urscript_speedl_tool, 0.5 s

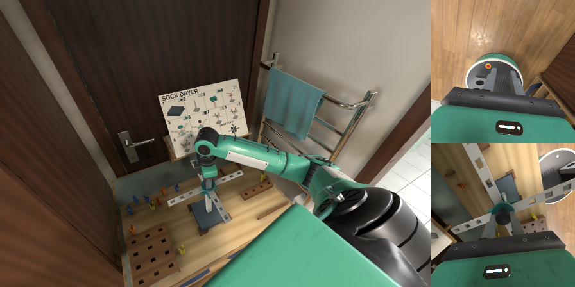R -31 601 452, -2 100 0, 25 1 -97, 31. L -290 953 -367, 0 100 0, -63 0 77, 30. Base. Head -38 42. Camera 1657, 0 66 75, 100 0 0

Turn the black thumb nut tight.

speedl(in_tool([0.000, -0.001, 0.000, -0.01, 0.00, -0.12]), a=5) # right
rq_move(158) # right
speedl(in_tool([0.000, 0.000, 0.000, 0.00, 0.00, 0.00]), a=5) # left
rq_move(186) # left
set_base([0.000, 0.000, 0.000])
set_head([0.00, 0.00])
